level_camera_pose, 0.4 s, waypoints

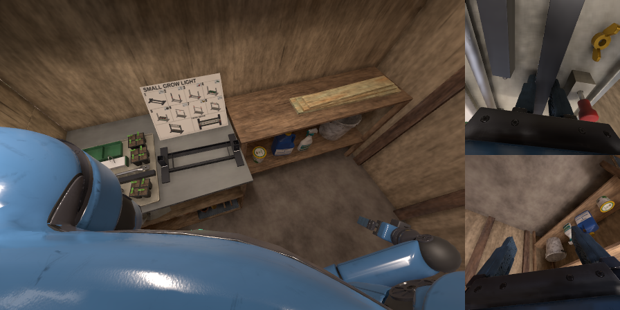R 518 672 99, 19 91 38, -90 0 44, 94. L -673 824 250, -24 97 -7, 30 0 -96, 25. Base. Camera 852, 0 86 51, 100 0 0
R629668275519591538410500544094 L332706312476597493530500404025 B500500500

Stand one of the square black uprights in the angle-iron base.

R630668275 L332695313475597493530500404000
